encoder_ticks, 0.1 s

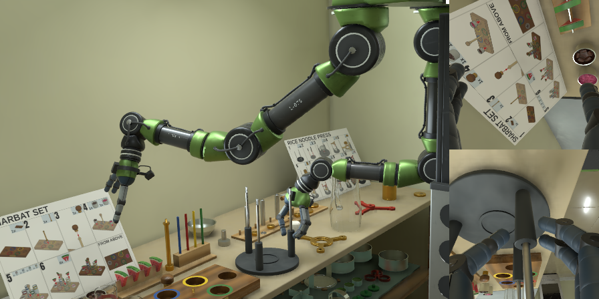R joints -25 -7 101 4 -48 -151, 449 19 96, -3 41 -91, -100 -6 1, 33, tips 0 -26 145, 12 24 147, -12 24 147. L joints 20 45 58 -27 -101 -46, 728 506 275, 47 14 -87, -80 49 -35, 126, tips 0 75 145, 12 -74 147, -12 -74 147. Torso joints 752. Base. Camera -623 1448 744, 67 -71 -20, -73 -68 -5
1760,1968,3192,2097,1498,331,33,0,-26,145,12,24,147,-12,24,147,2277,2563,2703,1737,895,1521,126,0,75,145,12,-74,147,-12,-74,147,752,0,0,2048

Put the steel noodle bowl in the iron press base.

1772,1962,3234,2106,1461,319,33,0,-26,145,12,24,147,-12,24,147,2277,2563,2703,1737,895,1521,126,0,75,145,12,-74,147,-12,-74,147,752,0,0,2048
